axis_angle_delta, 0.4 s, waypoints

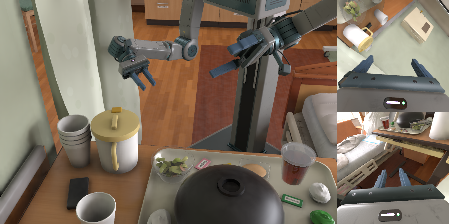R 512 -26 880, -2 91 -42, 100 -1 -7, 35. L 566 384 1141, 99 -10 -14, 17 58 80, 110. Camera 1139 899 1506, -51 -65 -56, -79 62 -1

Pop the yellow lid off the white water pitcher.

right position: 0.4 -3.5 -5.4; rotation: -0.98 -0.20 0.07 18.3
left position: -2.3 1.0 1.6; rotation: -0.94 0.10 0.34 24.8
